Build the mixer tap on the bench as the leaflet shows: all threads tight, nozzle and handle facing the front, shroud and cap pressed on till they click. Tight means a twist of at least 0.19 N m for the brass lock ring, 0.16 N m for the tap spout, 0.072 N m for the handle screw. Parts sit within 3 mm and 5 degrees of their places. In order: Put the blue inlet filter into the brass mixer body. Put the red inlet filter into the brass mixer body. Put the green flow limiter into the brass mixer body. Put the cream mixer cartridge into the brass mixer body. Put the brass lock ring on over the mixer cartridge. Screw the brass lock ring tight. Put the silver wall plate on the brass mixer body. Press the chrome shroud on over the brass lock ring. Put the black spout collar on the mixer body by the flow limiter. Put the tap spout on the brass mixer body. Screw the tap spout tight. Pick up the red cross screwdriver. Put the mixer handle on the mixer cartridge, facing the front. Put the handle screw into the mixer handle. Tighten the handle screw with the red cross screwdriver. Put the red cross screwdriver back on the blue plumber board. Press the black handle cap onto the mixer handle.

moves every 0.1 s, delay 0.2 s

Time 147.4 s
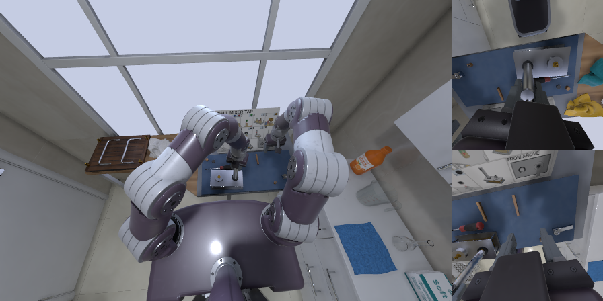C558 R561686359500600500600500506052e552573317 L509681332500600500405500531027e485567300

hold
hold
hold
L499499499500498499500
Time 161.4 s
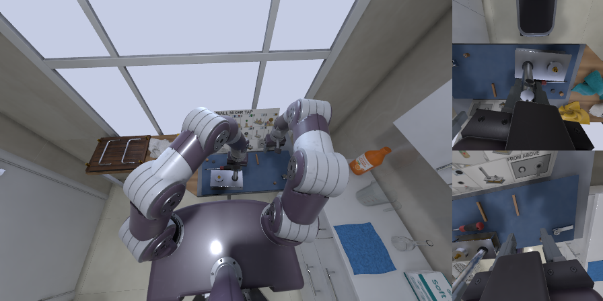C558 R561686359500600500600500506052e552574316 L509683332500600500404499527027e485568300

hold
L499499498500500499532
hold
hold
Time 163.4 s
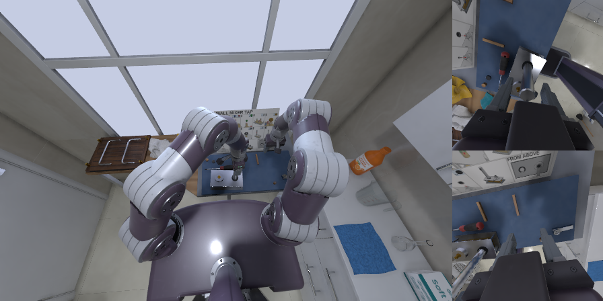C558 R561686359500600500600500506052e552574317 L509683332500600500538500407059e485568300

L499499499499449500500
L499499499499452500500
L499500499500469500500
hold
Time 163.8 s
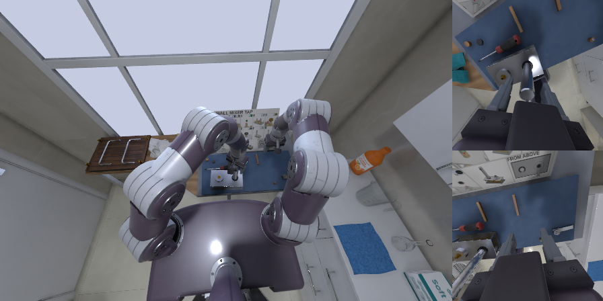C558 R561686359500600500600500506052e552574317 L509683332500600500592500460059e485568300

L499499499500499500500
L499499499500500500460
L499499499500500500460
L499499498500501500464
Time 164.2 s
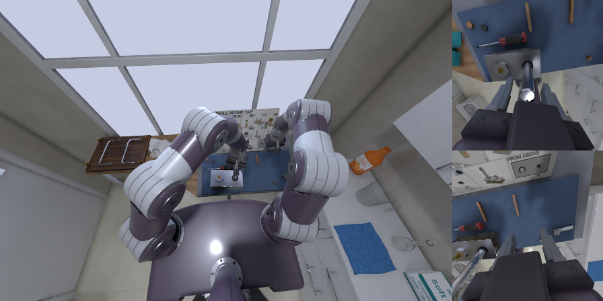C558 R561686359500600500600500506052e552574317 L509683332500600500595500469054e485568300

hold
L499499499500502500500
L499499499500518500500
L499499498500537500500
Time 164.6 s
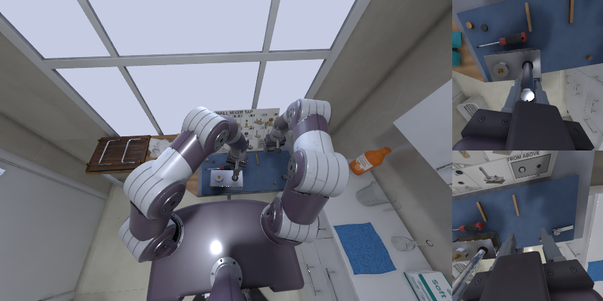C558 R561686359500600500600500506052e552574317 L509683332500600500595500468027e485568300

L499499499500545500500
L499499499500546499500
L499499498500547499500
L499499498500547499500
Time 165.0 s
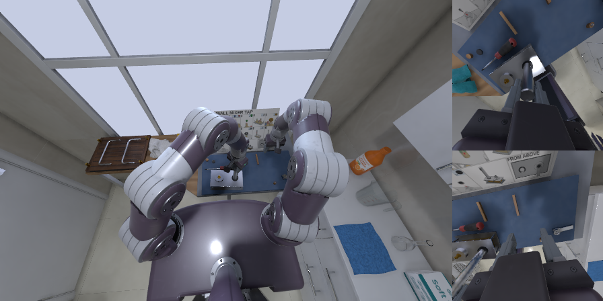C558 R561686359500600500600500506052e552574317 L509683332500600500557500418027e485568300

L499499498500546499500
L499499498500547499500
L499499498500547499500
L499499498500546499500
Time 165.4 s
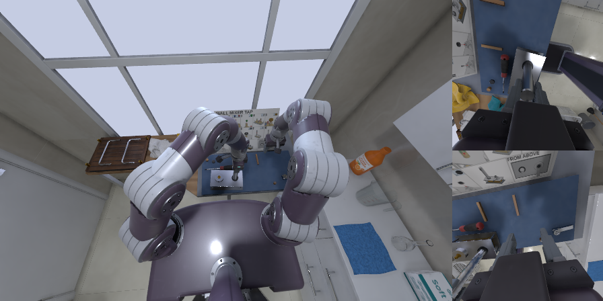C558 R561686359500600500600500506052e552574316 L509683332499600500487500401027e485568300

L499499498500546499500
L499499498499547499500
L499499498499547499500
L499499498499546499500
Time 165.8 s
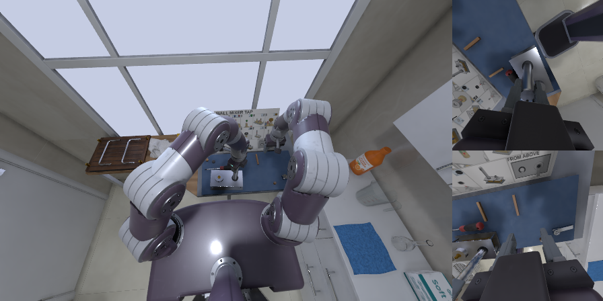C558 R561686359500600500600500506052e552574316 L509683332499600500425500434027e485568300

L499499498499539499500
L499499498500531499500
L499499498500528499500
L499499498500527499500
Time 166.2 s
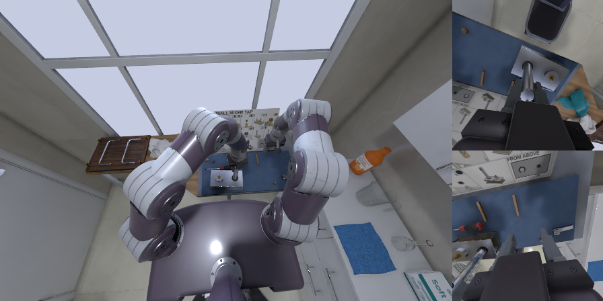C558 R561686359500600500600500506052e552574316 L509683332499600500401500488027e485568300

L499499498500518500500
hold
hold
hold
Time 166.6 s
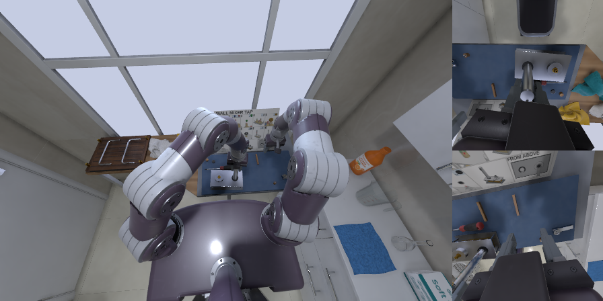C558 R561686359500600500600500506052e552574317 L509683332500600500401500513028e485568300

L500498498500501500514
L500498498500501500513
hold
hold
hold
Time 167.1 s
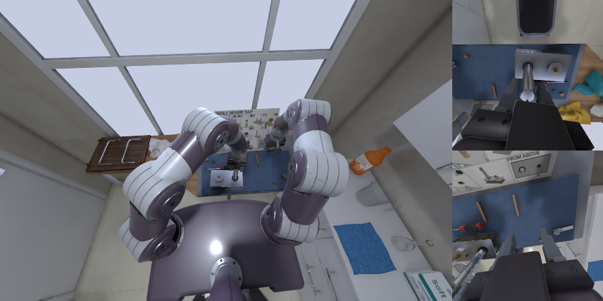C558 R561686359500600500600500506052e552574317 L510683332500600500401500514040e485568300

hold
L498497499
L499489498
R497499499500501500486 L499479498500499499500
R488503498499507500500 L495474495500496500500
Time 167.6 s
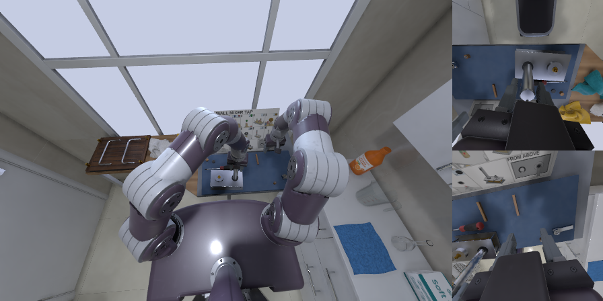C558 R561687359500600500600500506052e552574317 L509681331500600500401500514040e484567299

R477507497499514500500 L490474491500491500500
R462512497498523500500 L480483483499480500500
R450517496497531499500 L471494475499470500500
R445520495496534499500 L467502471500465501500
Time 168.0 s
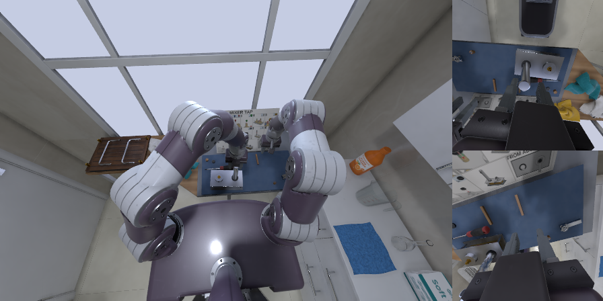C558 R551690359500600498599499484038e546577319 L505671328500600500400500497040e479558294

R443521495496535499500 L465506469500463501500
R443521495497536499500 L465507469499463501500
R443520495497536498500 L466509469499463501500
R443520495497536498500 L466511468500462501500
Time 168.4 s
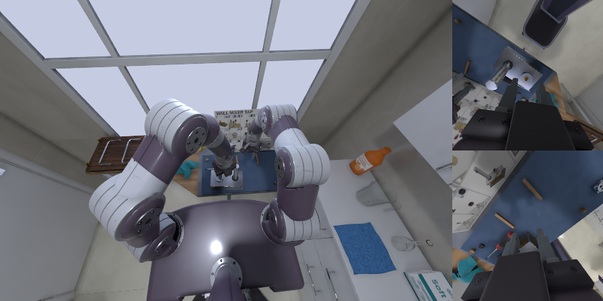C558 R527700358502600492576493436038e532585323 L491673315500600500417500445040e473553289

R444521495497536497500 L466512469500463501500
R445520496497535497500 L468515471500467501500
R449518496497532497500 L473518475500471500500
R462514496498524498500 L483519483500481500500
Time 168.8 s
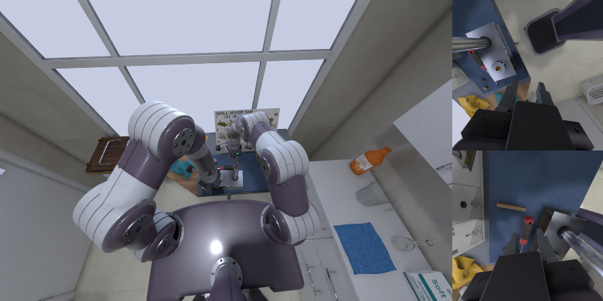C558 R503709357502599485531485406038e516597325 L476679302500600500459500409040e468554288

R475509497499516499500 L491517491499491501500
R489503499500508500500 L497509496499496501500
R497500500 L501502498500499500500
hold
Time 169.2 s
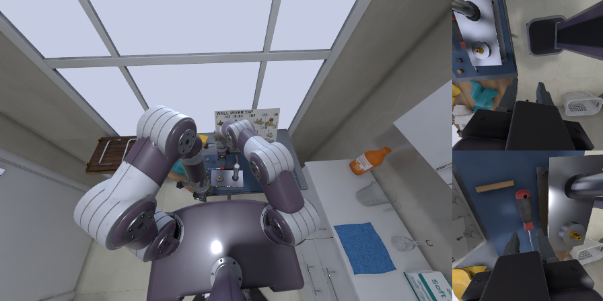C558 R491713356502598483504483402038e510604325 L471686297500600499478499402040e469559291

Le494501492
Le494502492
hold
hold
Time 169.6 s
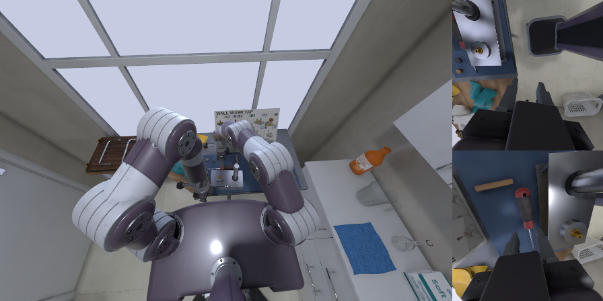C558 R491713356501599483504483402038e509604325 L471686297500600500478500403040e468560290

R501499499
hold
R502505497
R503514495500499500500
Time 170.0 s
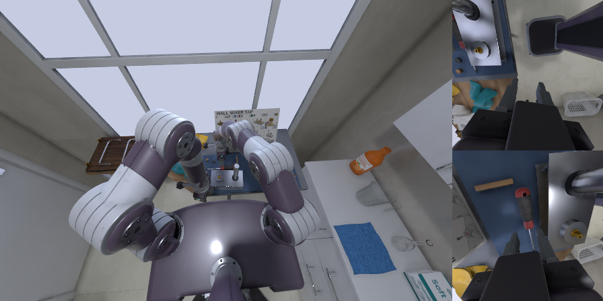C558 R491713356501599483504483402038e509604325 L471686297500600500478500403040e468560290

R503521494500498500500
R502523494
R502522494
R501519495
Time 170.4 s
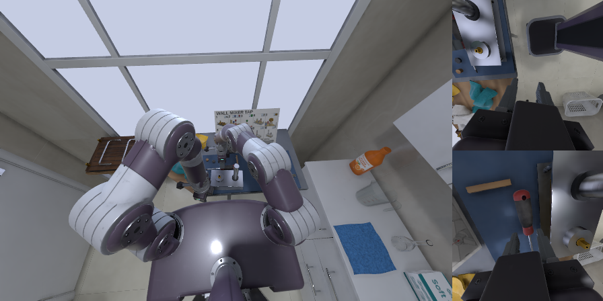C558 R492722354501598482506482402038e509611325 L471686297500600500478500403040e468559290

R500513497
R501507498
hold
hold
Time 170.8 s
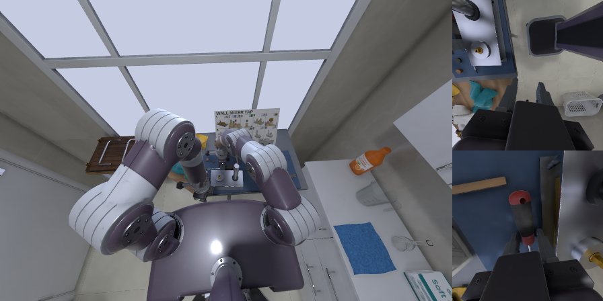C558 R492729352501598482506482402038e509616325 L471686297500600500478500403040e468559290

R500499499
R500499499500500500478
hold
hold
hold
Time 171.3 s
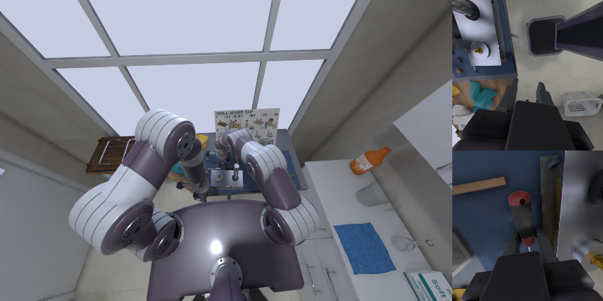C558 R492729353501598483506483402028e509616325 L471686297500600500478500403040e468560290

R500499499
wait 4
Le499501498
hold
hold
hold
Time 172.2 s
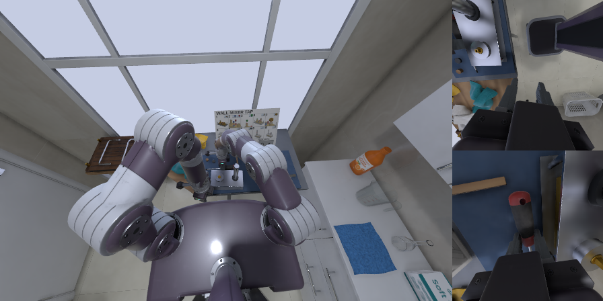C558 R492728352501598483506483402027e509616325 L471686297500600500478500403040e467559289

hold
L500496502501493498514
L500491505501485496500
L500485508500476494500e482490490
L500480510500469492500e490483505
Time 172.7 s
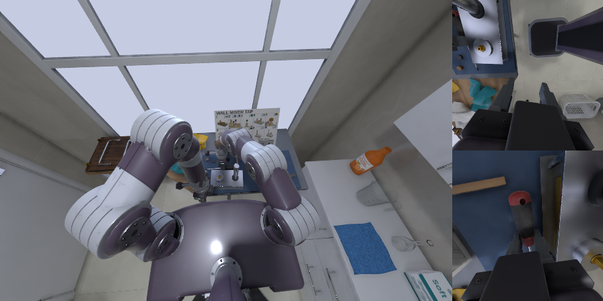C558 R492727352501598482506482402027e509614325 L470682298502600501489501401054e462557283

L499480517499462492500e486484501
L500480516498462491500e484488491
L500478514498463491500
R500497499 L500478513497464491500
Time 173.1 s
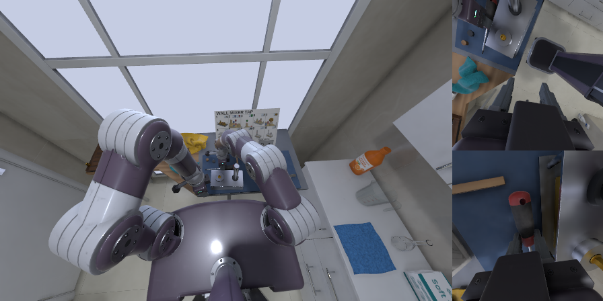C558 R492729352501598482506482402027e509616325 L471676304514599504540498408054e457552282

R500488498 L500478513495465490500
R499478499500499501500 L500478514494464489500
R493469499500493503500 L500478514493465489500
R484465498501486506500 L500478513492466489500
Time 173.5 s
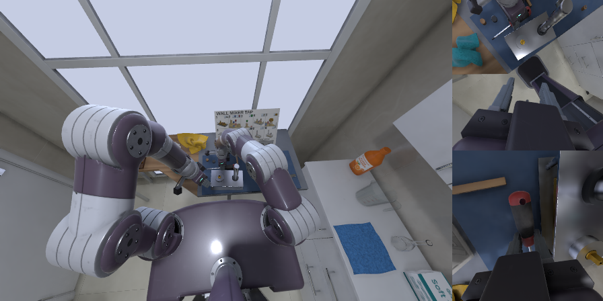C558 R492724352501599483507483402027e509612325 L470666311526596508581483445054e451546280

R475467496502479509500 L500478513491465489500
R470472495503473511500 L500478513490466488500
R471476495504471511500 L500478514490466487500
R475477495505470512500 L500478514489466487500
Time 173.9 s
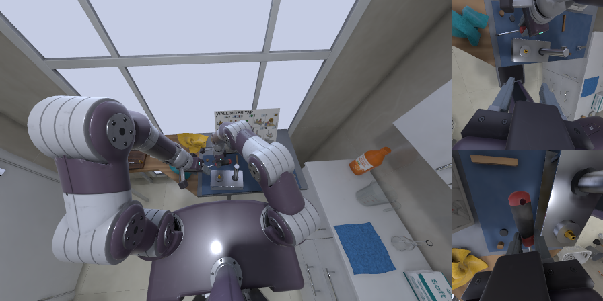C558 R482711352493599486538490408027e507600322 L470656317537592513593463497054e448541279

R482477495506470512500 L500477514487468487500
R490477495507471512500 L500477513486469486500
R496477495508471511500 L501478513485469486500
R501477495509471510500 L501477514485469485500
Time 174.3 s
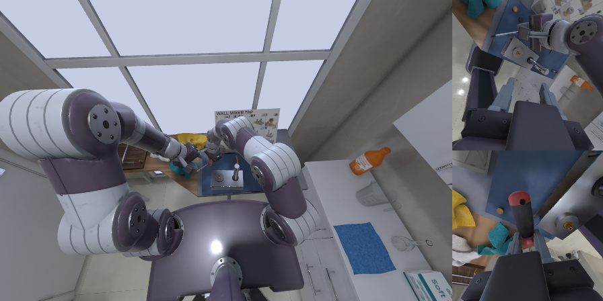C558 R473701350481598490575508435027e507591317 L469646324548586517572451549054e445537277

R504478495510471510500 L500477514484469485500
R506478495511471510500 L500477513483470485500
R507477495512472509500 L500478512483473485500
R507477495513472509500 L500480511484476486500
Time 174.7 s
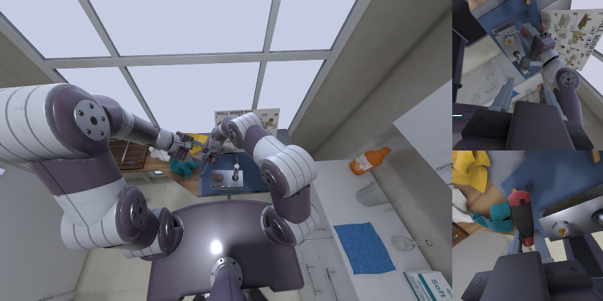C558 R474691348469595494593529476027e513583312 L469636331557579522527457586054e443536276

R507478494514472508500e518491482 L500485509487481489500
R508477495514472508500 L501490505491488492500
R507477495515473508500 L501495501496495496500
R507477495516473507500 L501498500
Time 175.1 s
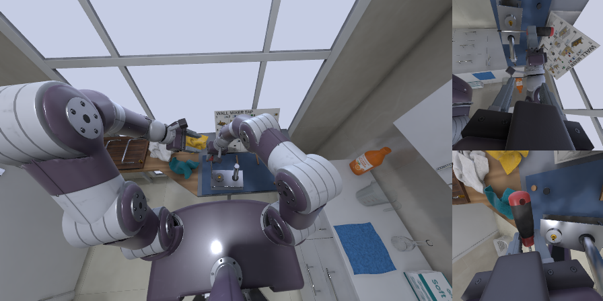C558 R477681346458591498588541524027e521577304 L468629335564573524494474596054e442535276

R507477494517474507500
R507477495518474507500e513491484
R507478495519474506500e511486489 Le500500501
R507477495520475506500e510483491 Le500501500
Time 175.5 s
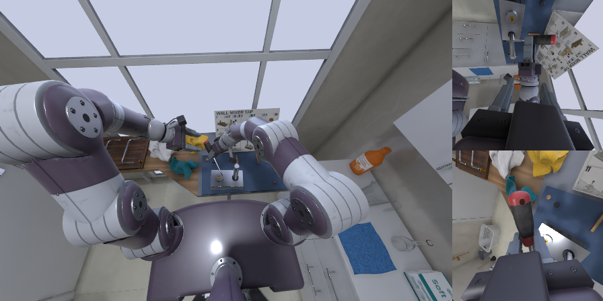C558 R480671344448585503565538566027e528574296 L468629335564573524493474596054e442535276

R507477495520476505500e510485490
R507477494521476505500e509485491 L500499499500499500500e500500501
R507478494522477505500e509485492 Le500500499
R507477495522478504500e508486491 Le500501499
